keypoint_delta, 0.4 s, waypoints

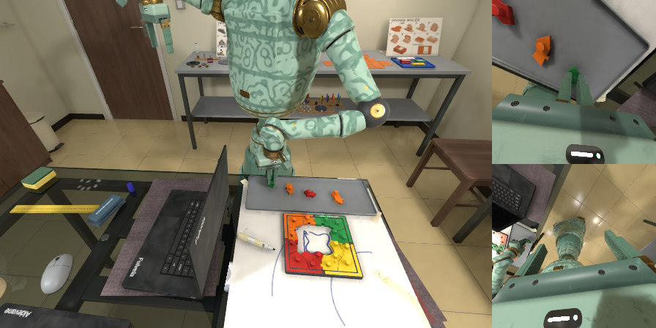R -290 183 873, 0 100 0, -65 0 76, 110. L 78 598 644, 0 100 0, -97 0 -22, 11. Base. Camera 1390, -2 63 78, 100 3 0

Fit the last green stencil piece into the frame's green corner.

R500500500 L542460440506501513497501487 B500500500
